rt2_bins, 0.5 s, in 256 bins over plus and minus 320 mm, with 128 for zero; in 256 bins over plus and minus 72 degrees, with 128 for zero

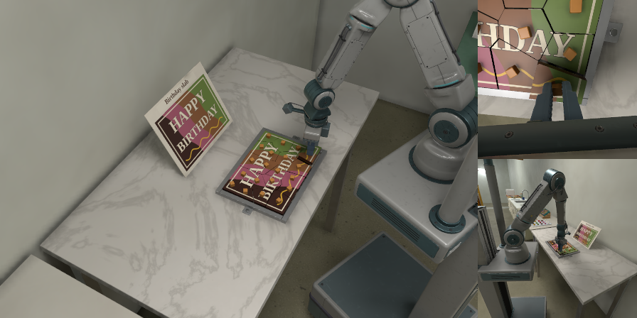R 367 197 49, 0 0 -100, 59 -81 0, 12. Base. Camera -326 1009 1124, 54 -41 -73, -61 -79 0

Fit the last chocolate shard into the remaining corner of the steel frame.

0 128 128 122 128 128 128 229 128 128 128
